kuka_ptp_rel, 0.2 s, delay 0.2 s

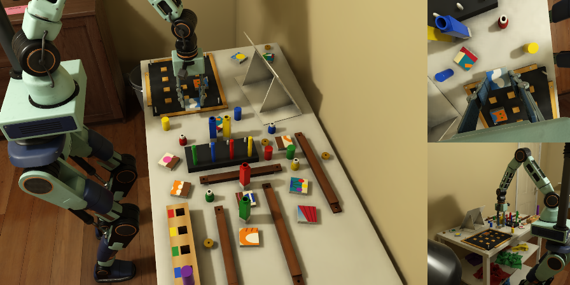R joints -22 31 -25 119 22 35 75, 446 6 874, -1 0 -100, -100 5 1, 49. Torso joints 357. Base. Camera 383 -996 1730, 9 68 -73, 98 -17 -4

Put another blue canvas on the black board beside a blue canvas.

PTP_REL {A1 -5.41, A2 2.13, A3 0.31, A4 -4.47, A5 -0.35, A6 2.44, A7 6.46}
GRIP(41.4)
